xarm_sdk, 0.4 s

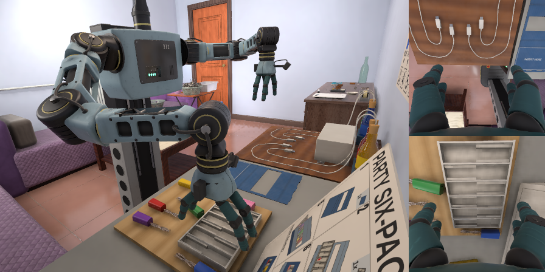R 540 -298 815, 0 0 -100, 100 -1 0, 112, tips 19 -75 126, 19 75 126, -19 75 126, -19 -75 126. L 426 277 986, 0 0 -100, 0 -100 0, 112, tips 19 66 131, 19 -66 131, -19 -66 131, -19 66 131. Base. Camera 743 -597 1140, -55 76 -34, 82 57 -5
right.set_servo_cartesian([540.1, -298.4, 815.5, -179.9, -0.1, 89.7])
right.set_gripper_position(850)
right.move_thumb(18.6, -75.2, 125.6)
right.move_index(18.6, 74.7, 126.0)
right.move_middle(-18.6, 74.7, 126.0)
right.move_ring(-18.6, -74.9, 126.0)
left.set_servo_cartesian([426.2, 277.0, 986.0, -180.0, 0.1, 0.0])
left.set_gripper_position(850)
left.move_thumb(18.6, 66.1, 131.0)
left.move_index(18.6, -66.1, 131.0)
left.move_middle(-18.6, -66.1, 131.0)
left.move_ring(-18.6, 66.1, 131.0)
base.move(0.0, 0.0, 0.0)

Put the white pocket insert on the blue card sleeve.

right.set_servo_cartesian([539.9, -299.3, 787.5, -179.9, -0.1, 89.7])
right.move_thumb(18.6, -75.4, 125.5)
right.move_index(18.6, 75.1, 125.9)
right.move_middle(-18.6, 75.1, 125.9)
right.move_ring(-18.6, -75.3, 125.8)
left.set_servo_cartesian([426.6, 277.0, 985.8, -180.0, 0.2, 0.0])
base.move(0.1, 0.0, 0.0)
